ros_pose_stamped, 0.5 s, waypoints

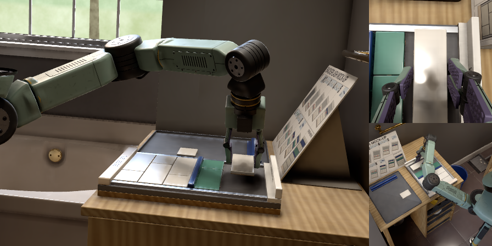R 793 -105 73, 19 38 -91, 93 -35 5, 51. Base. Camera 378 -1171 360, 24 95 -19, 97 -23 7
pose: {position: {x: 0.7932, y: -0.1053, z: 0.0730}, orientation: {x: -0.800, y: -0.559, z: -0.189, w: 0.103}}
gripper: {position: 0.0510}
base: {forward: 0.0000, left: 0.0000, turn_left: 0.000}

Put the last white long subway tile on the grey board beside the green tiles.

pose: {position: {x: 0.7939, y: -0.1036, z: 0.0501}, orientation: {x: -0.800, y: -0.559, z: -0.189, w: 0.104}}
gripper: {position: 0.0413}
